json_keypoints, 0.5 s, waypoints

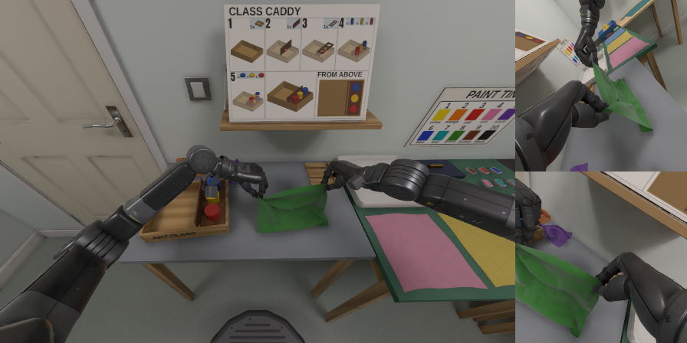R 482 -223 171, 16 27 -95, 94 25 23, 0, tips 15 38 125, 24 48 125, 7 49 126, -10 43 56, -22 42 51. L 463 -7 150, 4 -27 -96, -15 95 -27, 0, tips 15 -40 126, 24 -50 126, 7 -48 126, -10 -43 56, -22 -42 51. Base. Head 0 42. Camera 94 -2 612, 72 0 -70, 0 -100 0
{"right": {"points": [463.5, -255.4, 285.3, 472.7, -225.6, 169.0, 491.5, -220.5, 173.5], "thumb": [15.0, 38.4, 125.1], "index": [24.4, 48.4, 125.1], "middle": [6.6, 49.2, 126.4], "ring": [-9.9, 42.8, 56.0], "little": [-21.7, 41.6, 51.2]}, "left": {"points": [457.7, 24.8, 265.3, 461.2, 2.3, 147.1, 464.2, -16.7, 152.5], "thumb": [15.2, -39.6, 125.6], "index": [24.3, -50.0, 125.6], "middle": [6.5, -48.2, 126.3], "ring": [-9.8, -43.4, 55.6], "little": [-22.0, -42.0, 50.6]}, "base": [0.0, 0.0, 0.000], "head": [-0.001, 0.732]}

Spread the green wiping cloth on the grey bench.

{"right": {"points": [427.0, -269.3, 324.8, 421.6, -223.1, 213.7, 440.7, -217.9, 216.7], "thumb": [16.0, 52.0, 120.6], "index": [22.3, 43.6, 123.3], "middle": [5.6, 41.9, 122.6], "ring": [-10.1, 43.1, 55.8], "little": [-21.4, 41.6, 51.2]}, "left": {"points": [416.3, 33.1, 304.2, 418.1, 6.0, 186.9, 419.6, -12.9, 193.0], "thumb": [15.7, -54.0, 120.9], "index": [22.5, -45.7, 123.2], "middle": [5.7, -42.0, 122.9], "ring": [-10.3, -43.0, 55.7], "little": [-21.6, -41.7, 50.9]}, "base": [0.1, -0.3, 0.000]}
